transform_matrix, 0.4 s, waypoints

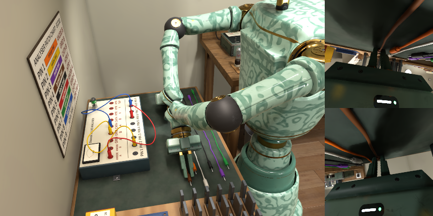R 438 -206 15, 0 -80 -61, 100 0 0, 10. L 439 252 15, 0 79 -62, -100 0 0, 10. Base. Camera 576 848 699, -9 -82 -56, -99 15 -6
right matrix: -0.004 1.000 -0.001 0.438 0.606 0.002 -0.795 -0.206 -0.795 -0.004 -0.606 0.015; gripper: 0.010
left matrix: 0.004 -1.000 0.001 0.439 -0.618 -0.001 0.786 0.252 -0.786 -0.004 -0.618 0.015; gripper: 0.010
base: 0.000 0.000 0.000

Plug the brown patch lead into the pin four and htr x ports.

right matrix: 0.032 0.999 -0.013 0.441 0.670 -0.031 -0.742 -0.197 -0.742 0.015 -0.671 0.046; gripper: 0.000
left matrix: 0.045 -0.999 0.003 0.443 -0.680 -0.028 0.732 0.242 -0.731 -0.035 -0.681 0.046; gripper: 0.000
